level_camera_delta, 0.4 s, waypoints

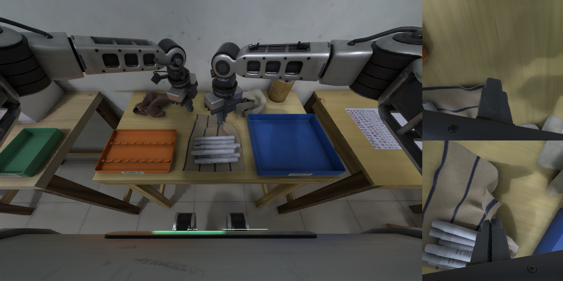R 37 381 345, 0 100 0, 85 0 52, 2. L -83 390 415, 11 99 9, 43 -12 90, 0. Base. Head 0 56. Camera 440, 0 83 56, 100 0 0

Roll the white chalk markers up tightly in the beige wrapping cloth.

R495507499500500500498 L500500500 E499499
